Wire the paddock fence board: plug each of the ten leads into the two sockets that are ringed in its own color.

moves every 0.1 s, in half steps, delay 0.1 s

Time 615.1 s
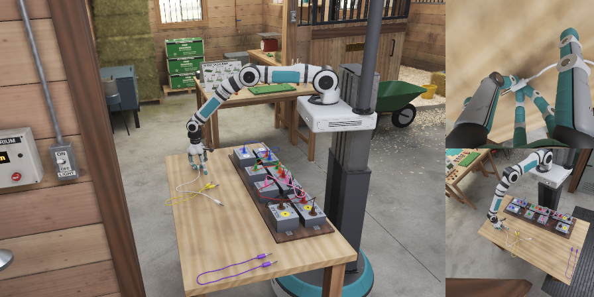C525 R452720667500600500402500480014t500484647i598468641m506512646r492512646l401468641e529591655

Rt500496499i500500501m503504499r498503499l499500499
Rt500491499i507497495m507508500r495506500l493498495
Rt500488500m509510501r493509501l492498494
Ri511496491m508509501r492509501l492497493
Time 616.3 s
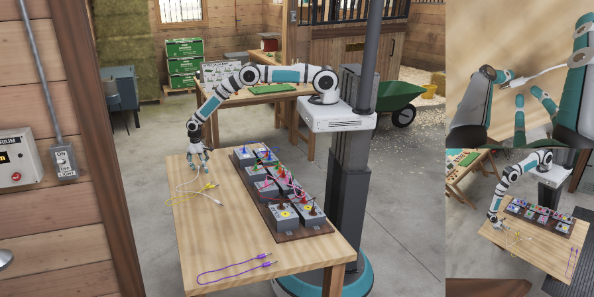C525 R452717667500600500402500480042t500471646i612464629m517524647r483523646l392465633e529587655

R502416499
R502410499l497499497
R503430501
R503466501
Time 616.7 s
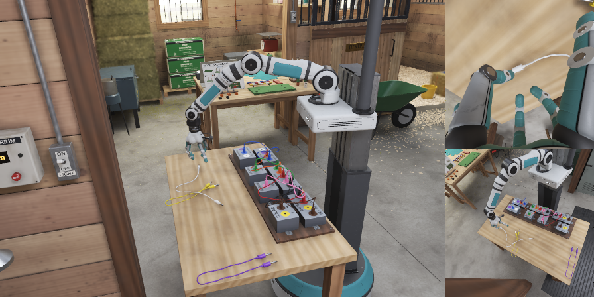C525 R452701667499600500402499480042t500471646i612464629m517524647r483523646l388464630e531576654

hold
hold
hold
hold
hold
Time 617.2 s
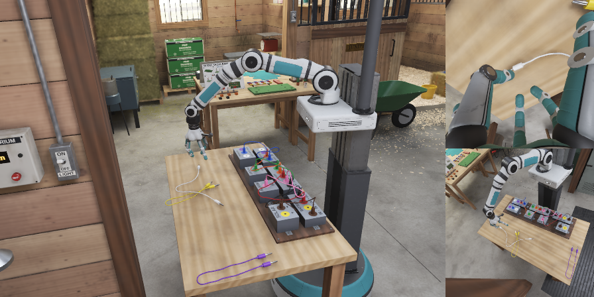C525 R452699667500600500402500480042t500471646i612464629m517524647r483524646l388464629e532573654

Rt500507501i494503506m499499502r501499502l511504509
Rt500526499i464514523m498498505r502499505l538515524
Rt500544490i434525528m497497508r504499508l565526527
Rt500544485i424528520m500501507r501502507l573530518
Ri444521508m497497503r504498503l552522507
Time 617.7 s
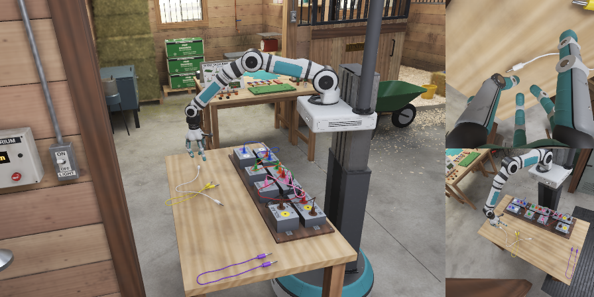C525 R452699667500600500402500480025t500502644i573479654m517524654r484525653l428480654e532573654

Ri471511500m497496500r504496500l528512500
Rt500506495i488505498r502498500l512504498
Rt500499500i489503496m497496497r501498498l511502496
Rt500492506i489501484m497495486r501496486l512500485
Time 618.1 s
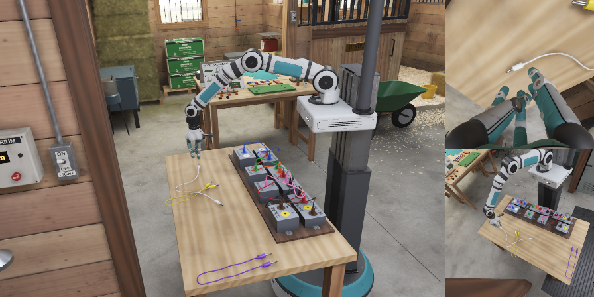C525 R452699667500600500402500480034t500523632i532494657m514521655r487522655l467496657e532573654

Rt500487509i493498467m499498468r500496468l508497467
Rt500485510i500496458m504504459r496502459l498494458
Ri507495470m505508467r496506467l492494467
hold
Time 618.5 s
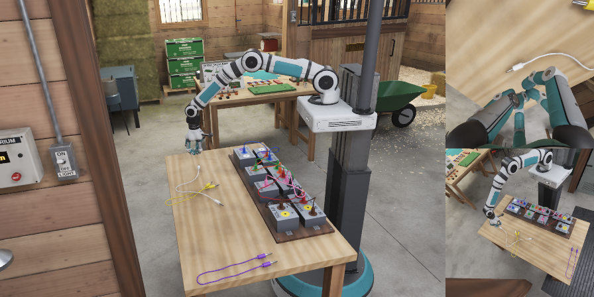C525 R452699667500600500402500480022t500513639i518495619m514516621r486517621l481495619e532573654

Rt500491505
Rt500493504i503499497m501502497r499501497l498499498
R502496499503498501500i502500497
R505482491511490506500
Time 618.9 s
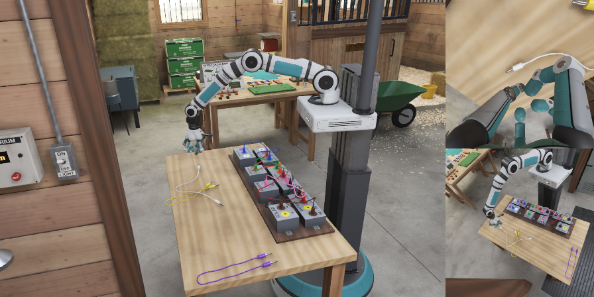C525 R452699667500600500402500480021t500502645i524492611m516522609r485522609l475492609e532573654

R509470481520482511500t500499500
R512468468523476512500
R514476461521472513500
R515482459516470513500
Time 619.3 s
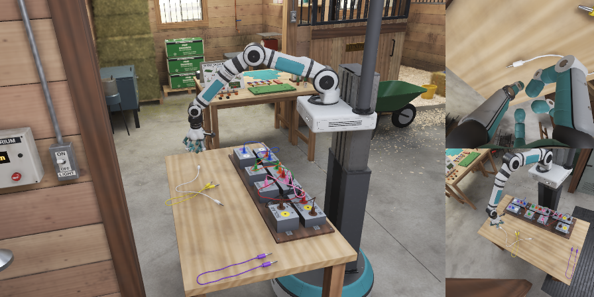C525 R453694662491599513406496465020t500500646i526492609m516522608r485522608l474492608e535562647

R517486458515470513500
R517488458513470514500
R518490455508468514500
R518492455505468515500
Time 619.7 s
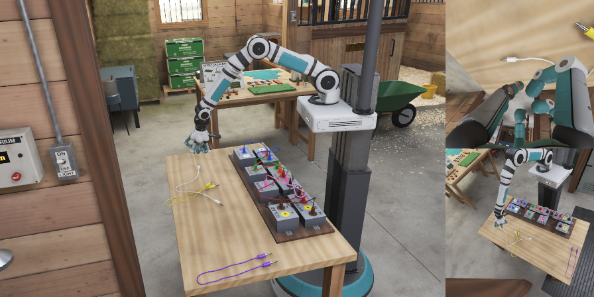C525 R456691654479596520416493447020t500500646i526492609m516522608r485522608l474492608e538556641

R518492457502468514500
R518494455499466513500
R518496455497466512500
R519498454492468512500
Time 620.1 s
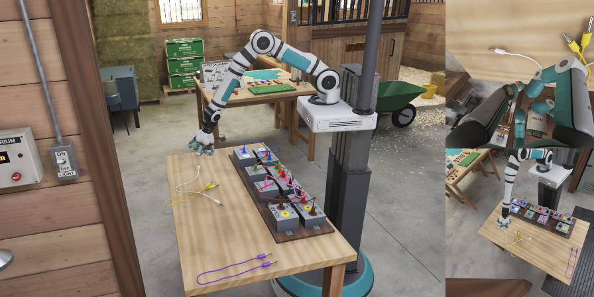C525 R459690644464592514433486427020t500500646i526492609m516522608r485522608l474492608e541549637

R519498453490468511500
R519500454486466508500
R519502454485466506500
R519502454483468505500
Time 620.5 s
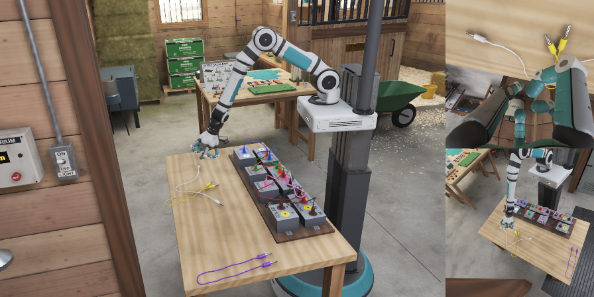C525 R462690631455589495458474413020t500500646i526492609m516522608r485522608l474492608e544546637

R518504455482470503500
R518504457481470502500
R516504456480468500500
R516504456480468500500
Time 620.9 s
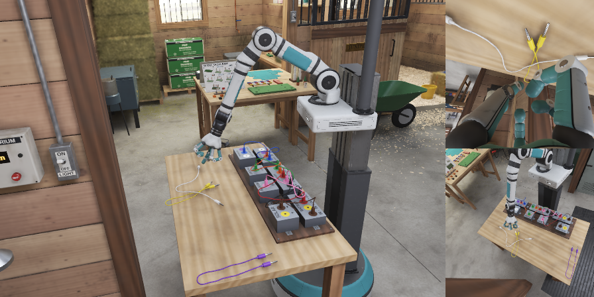C525 R466690620457586473479462410020t500500646i526492609m516522608r485522608l474492608e542548639

R517506458480468498500
R515506459481468495500
R513508460482468495500
R513508460484468494500
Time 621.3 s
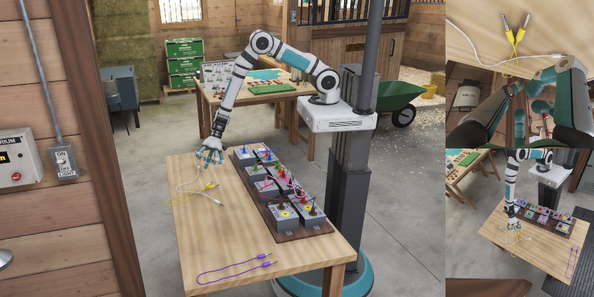C525 R469692611467582454497451413020t500500646i526492609m516522608r485522608l474492608e540551640

R512508462486468493500
R512508462488466492500
R512510462491466493500
R510512463494466492500
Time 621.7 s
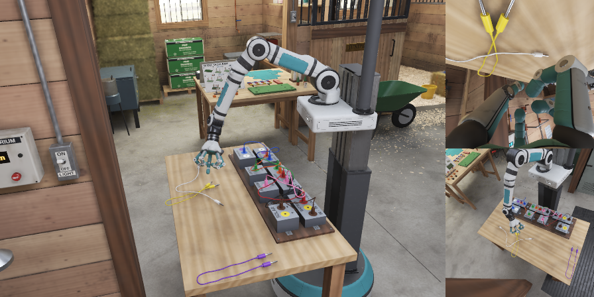C525 R472694602485578440515442420020t500500646i526492609m516522608r485522608l474492608e536559640

R510512463496464491500
R511514465497464493500
R510516467499466492500
R510516467503466492500
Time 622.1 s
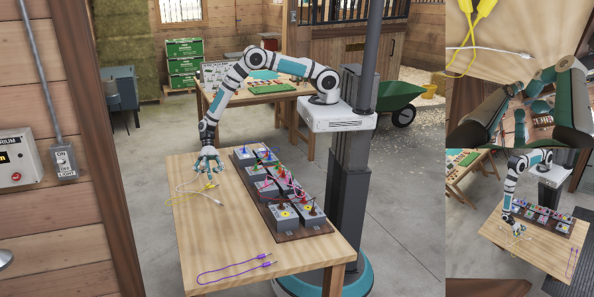C525 R474697593506577436532438428020t500500646i526492609m516522608r485522608l474492608e532568636

R508518468506466493500
R507522471508466492500
R507526475509466492500
R506528480512466493500
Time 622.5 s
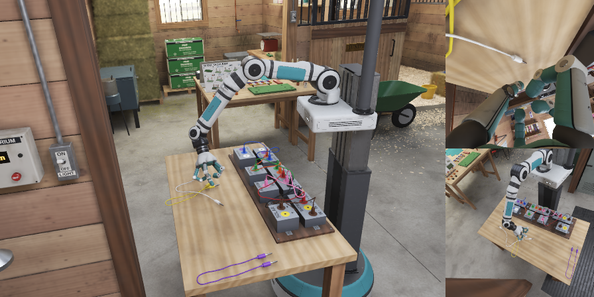C525 R476702586527578444546438436020t500500646i526492609m516522608r485522608l474492608e530579630

R505530487513470494500
R504518494508482499500
hold
R502496504
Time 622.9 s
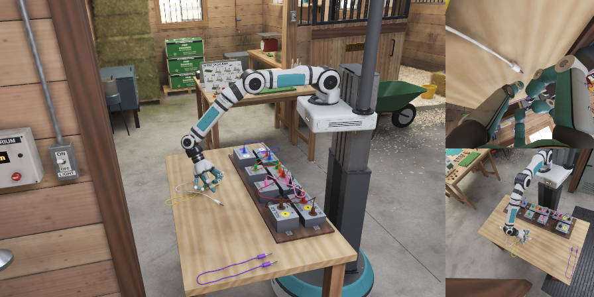C525 R477708583541581458556441442020t500500646i526492609m516522608r485522608l474492608e529592624

R502498504
Rt500507494
Rt500520481
Rt500519480
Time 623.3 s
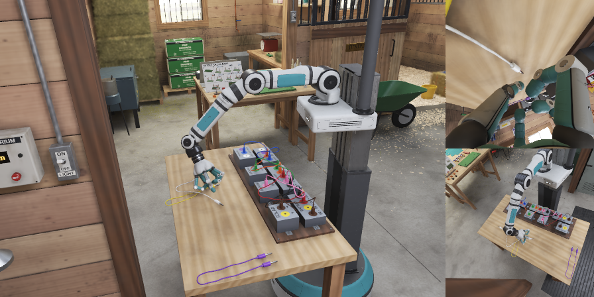C525 R477708583541581458556441442021t500501645i526492609m516522608r485522608l474492608e529592624

Rt500516480
Rt500510482
Rt500507482
Rt500505482
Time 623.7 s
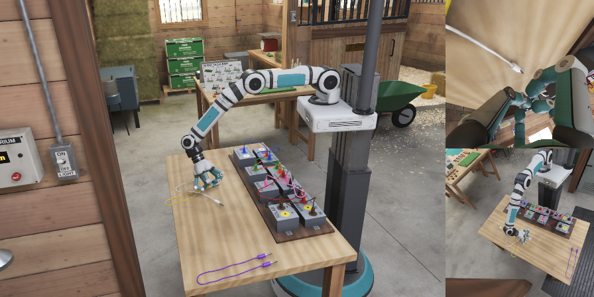C525 R477708583541581458556441442036t500525618i526492609m516522608r485522608l474492608e529592624

Rt500502485
hold
hold
Rt500500499
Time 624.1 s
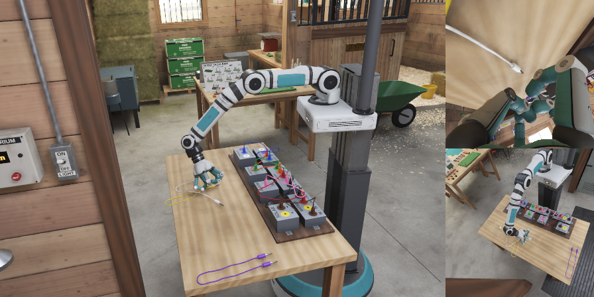C525 R477708583541581457556441442039t500528601i526492609m516522608r484522608l474492608e529592624

hold
R503498503
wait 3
Rm496494503r504494503
hold
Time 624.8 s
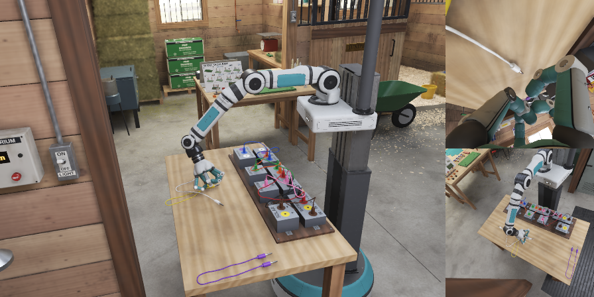C525 R477708583541581457556441442039t500528600i526492609m516522608r484522608l474492608e529591624

Rm495494502r505494502
Rm496494502r504495503
Rm497496503r503496503
Rm498497504r502497504
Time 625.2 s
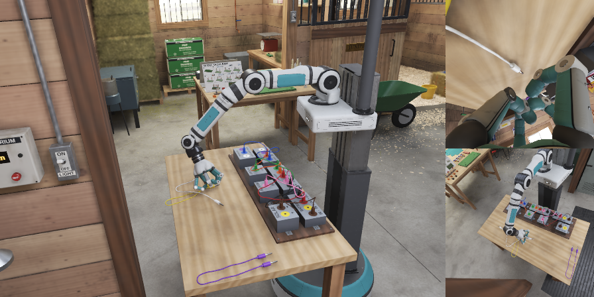C525 R477708583541581457556441442027t500528600i526492609m511515613r489515613l474492608e529591624

Rm499499505r501499505
Rm500500505r500501506
Rm500501506r499501506
Rm501501506r499502506
Rm501502506r499502506
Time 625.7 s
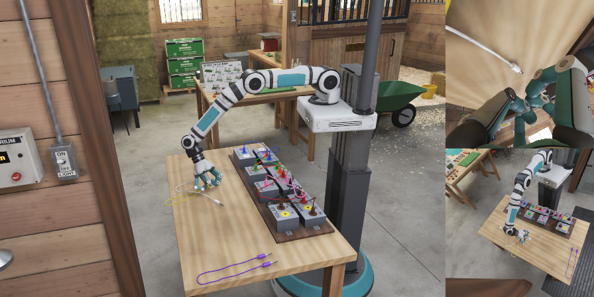C525 R477708583541581457556441442026t500528600i526492609m511514619r490514620l474492608e529591624

Rm501502506r499502506
Rm495493501r505493501
Rm499499504r500499504
Rm500501505r499501505
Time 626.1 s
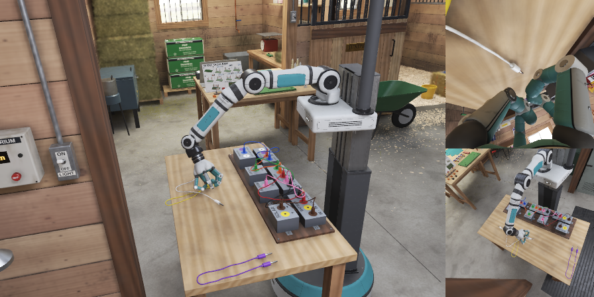C525 R477708583541581457556441442025t500528600i526492609m510513626r490514627l474492608e529591624

Rm503504506r497504506
Rm503504506r497504506
Rm503503506r498503505
Rm502503505r498503505
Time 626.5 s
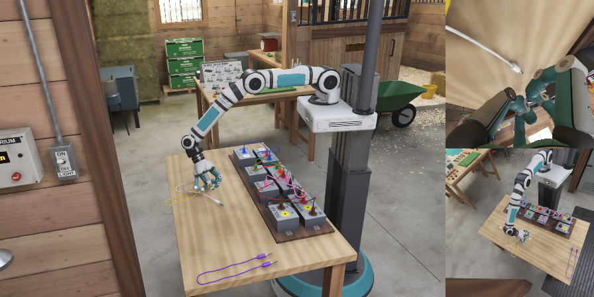C525 R477708583541581457556441442030t500528600i526492609m512517633r488517633l474492608e529591624

Rm502503505r498503505
Rm503504505r497504505
Rm503504505r497504505
Rm503504505r497504505
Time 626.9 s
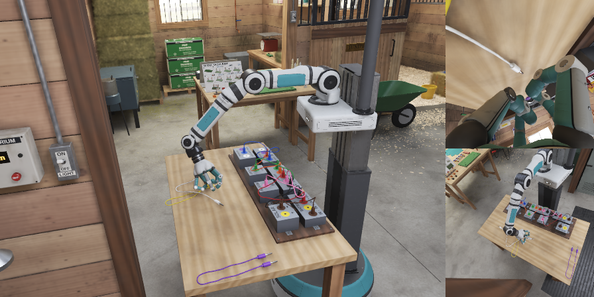C525 R477708583541581457556441442036t500528600i526492609m515520638r485520639l474492608e529591624

Rm503504504r497504504
Rm503504504r497504504
R502504504
R502532504m502503503r498503503
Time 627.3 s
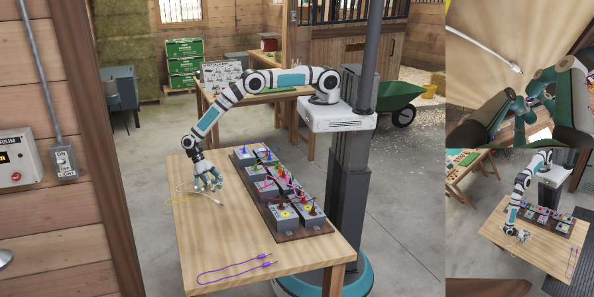C525 R477708583541581457556441442045t500528600i526492609m519526644r481526645l474492608e529592624

R502560504500502500500
R503562503
R503548501t500500499
R503532501
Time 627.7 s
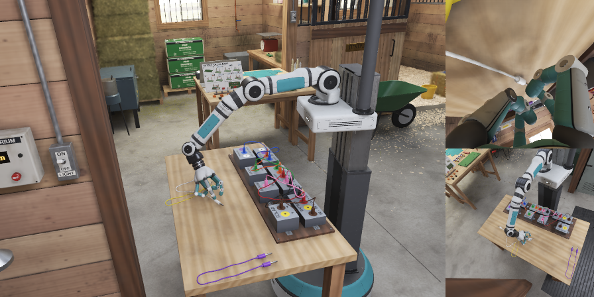C525 R477720584541581457556441441049t500528600i526492609m520528647r479528647l474492608e529604625

R503520501500500500500
R501508502t500500501
hold
hold
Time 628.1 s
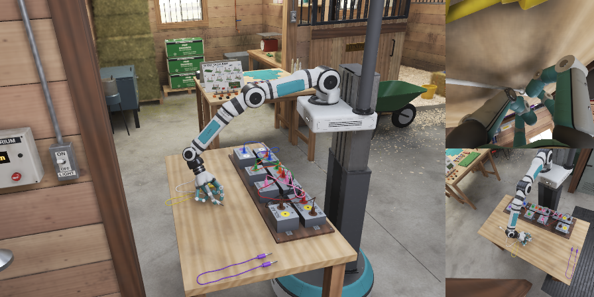C525 R477724584541581457556441441049t500528600i526492609m520528647r479528647l474492608e529608625

hold
Rm497496501r503495501
hold
Rm497495501
Rm497495501r503496501
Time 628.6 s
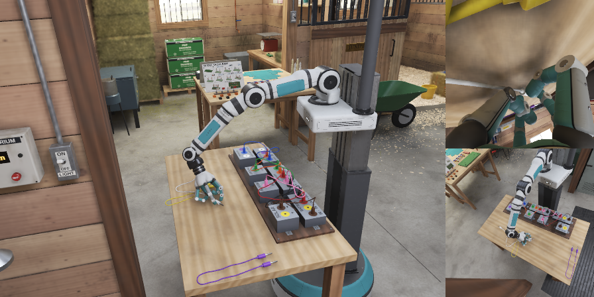C525 R477724584541581457556441441044t500528600i526492609m518525648r482525648l474492608e529608625

Rm497495501r504496501
Rm496496501r504495500
Rm495494499r505494499
Rm495493498r505493498
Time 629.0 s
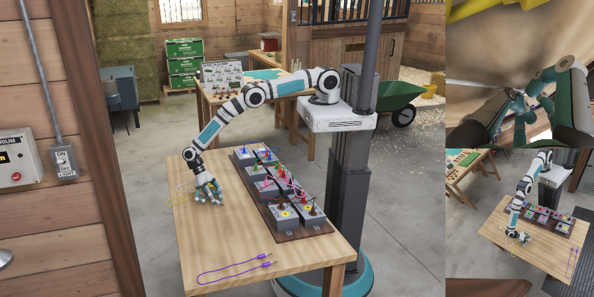C525 R477724584541581457556441441036t500528600i526492609m515520649r485520649l474492608e529608625

Rm494492497r505493498
Rt500500499m494492497r506493497
hold
Rm494495497
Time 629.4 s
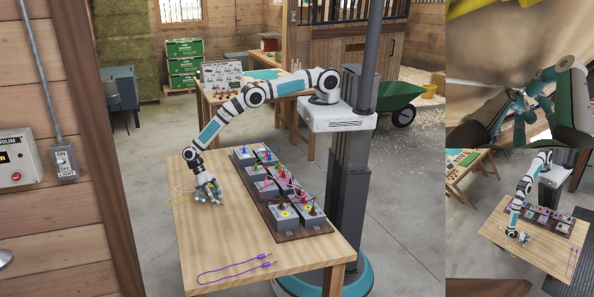C525 R477724583541581457555441442032t500528600i526492609m514517649r486517649l474492608e529608625

Rr505496498
Rt500500501
R502496504
R502490504
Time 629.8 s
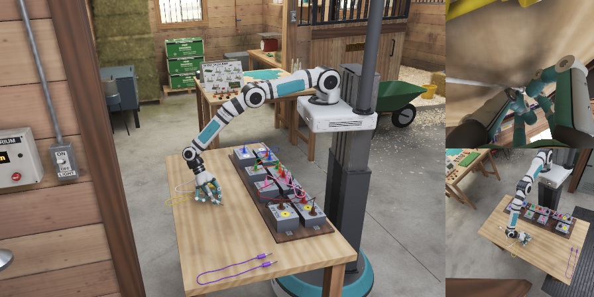C525 R477723583541580457555441442031t500528599i526492609m513516649r487516649l474492608e529608625

R503478501
R503464501
R503438501m495499498r505499499
R503416503t500500499
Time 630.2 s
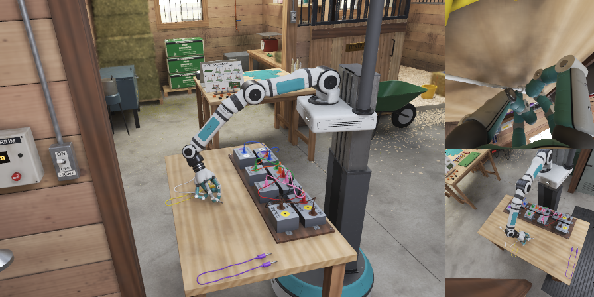C525 R477719584541581457555441441028t500528600i526492609m513513648r486514648l474492608e529603625

R501400502
R501404502m495500499r506499498
R503438501
hold
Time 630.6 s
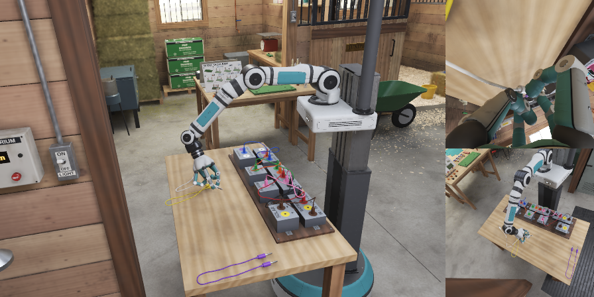C525 R477698584540581457556441441028t500528599i526492609m513513647r486514649l474492608e530582625

hold
hold
hold
B499499500
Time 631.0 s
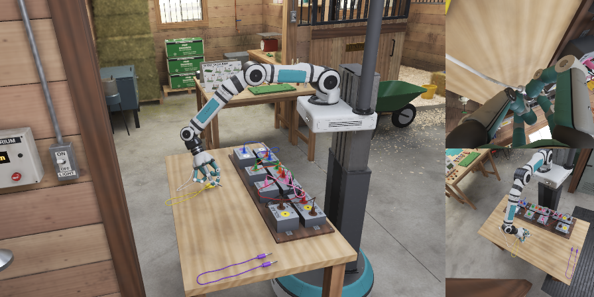C525 R477698583541581457555441441028t500528599i526492609m513514648r486514648l474492608e530582625

B495492500
B487481500
B480472500
B478470500
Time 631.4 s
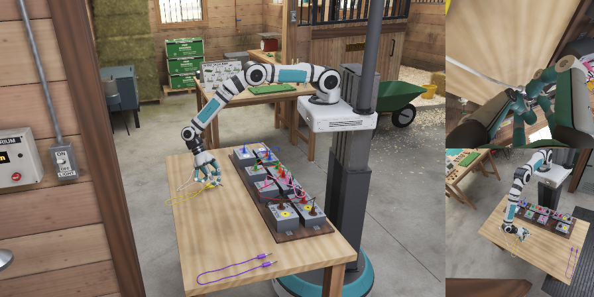C525 R479698586541581458555441441028t500528599i526492609m513514648r486514648l474492608e532582629

B482475500
B491487500
hold
hold
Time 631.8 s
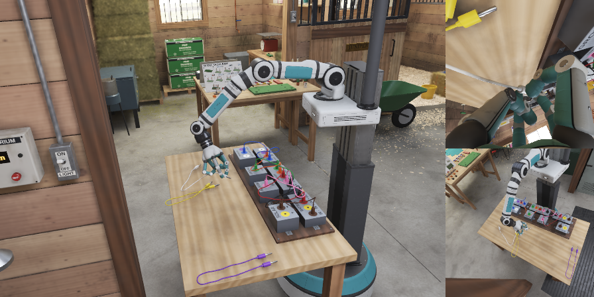C525 R488697599541581457556441442028t500528599i526492609m513514648r486514648l474492608e539583639

hold
hold
hold
hold
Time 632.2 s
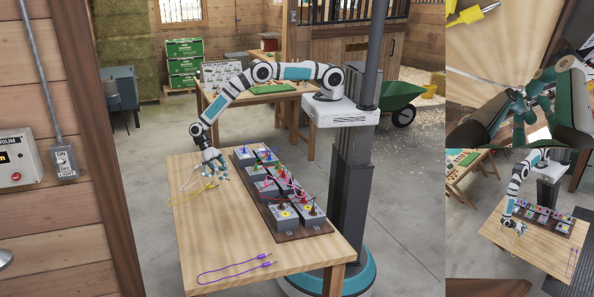C525 R486698597541581457556441441028t500528600i526492609m513514648r486514648l474492608e539583638

hold
R501498502
hold
hold
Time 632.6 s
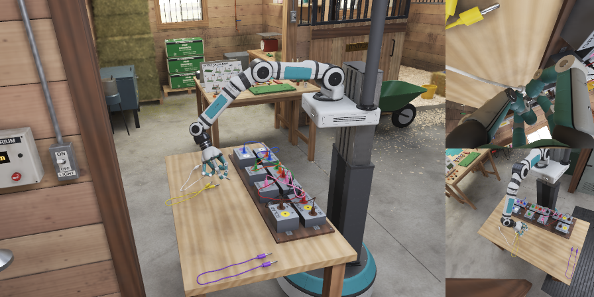C525 R487698597541581457556441441028t500528599i526492609m513514648r486514648l474492608e539583639

R503486503496512500500
R505474507490526502500
R508468509488534503500
R509468511490536502500
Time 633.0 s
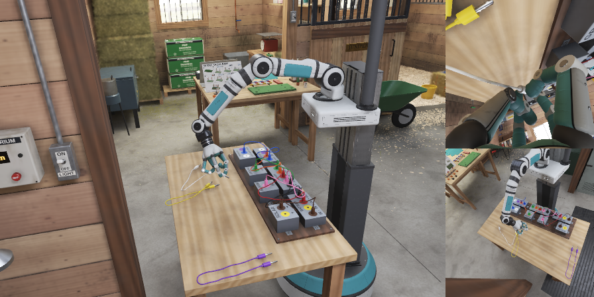C525 R487694598534579449548439437028t500528600i526492609m513514648r486514648l474492608e540578641

R510468513492536501500
R511470515494538501500
R510470518496538500500
R512472519497536499500
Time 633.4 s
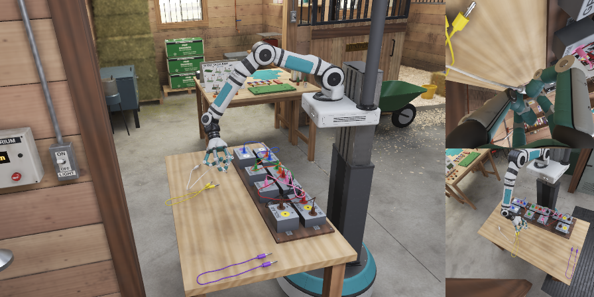C525 R488688600517576437530435430028t500528599i526492609m513514648r486514648l474492608e543564646

R513472520498536501500
R516474521501536502500
R516474521503536501500
R517474523504536500500
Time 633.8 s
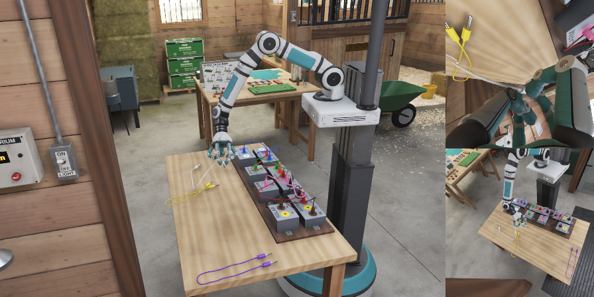C525 R490683604499576435510435424028t500528599i526492609m513514648r486514648l474492608e549553649

R517476525504538500500
R517476525506538499500
R518478527509536500500
R518478527509534500500
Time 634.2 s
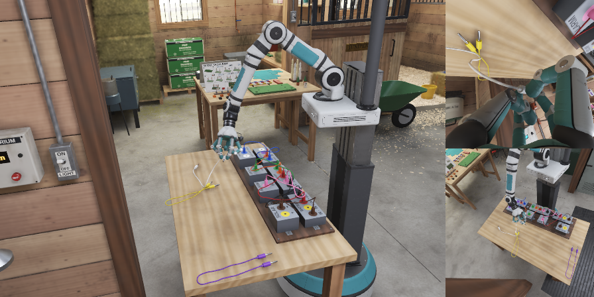C525 R493677610479579443485439422028t500528600i526492609m513514648r486514648l474492608e558540650

R519478529511534500500
R517480530513536499500
R519480529513536499500
R520480531513534499500
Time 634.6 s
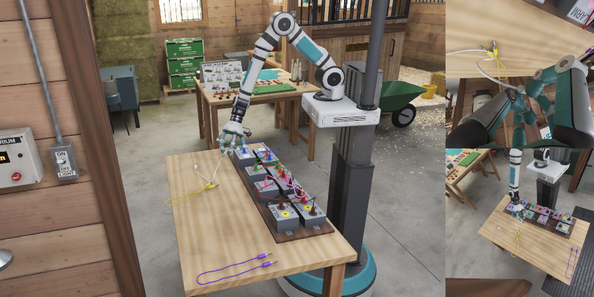C525 R496674616467583455466445423028t500528599i526492609m513514648r486514648l474492608e565533649

R520482531513534499500
R520482531514534496500
R521484532513534494500
R519484533513534494500
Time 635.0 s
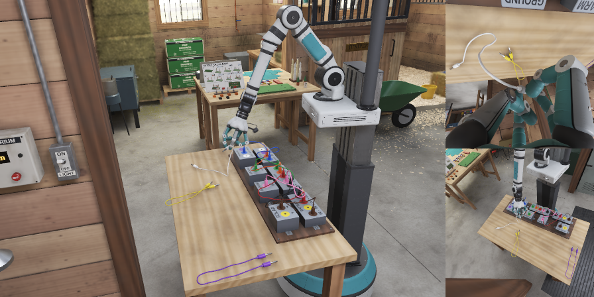C525 R500670624459588476443455431028t500528600i526492609m513514648r486514648l474492608e575525647

R519486533513536494500
R521486532510536493500
R521486532509534492500
R520488535509534490500
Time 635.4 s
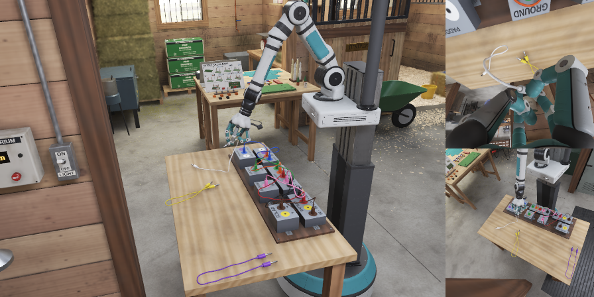C525 R504667630459591492427462444028t500528599i526492609m513514648r486514648l474492608e579522646

R517488534506536489500
R518490531505536487500
R517490530505534487500
R515490530503534488500
